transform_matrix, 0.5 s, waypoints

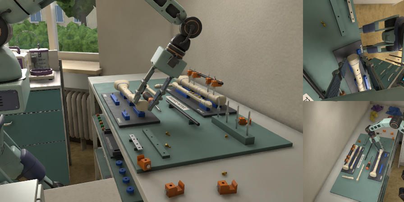R 467 -70 85, -50 15 -85, -86 2 51, 46. Base. Camera 190 -914 357, 32 90 -29, 94 -34 0
matrix: -0.097 -0.862 -0.498 0.467 -0.988 0.024 0.151 -0.070 -0.118 0.507 -0.854 0.085; gripper: 0.046
base: 0.000 0.000 0.000

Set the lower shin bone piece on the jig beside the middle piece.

matrix: -0.097 -0.862 -0.497 0.466 -0.988 0.024 0.152 -0.069 -0.119 0.506 -0.854 0.077; gripper: 0.035
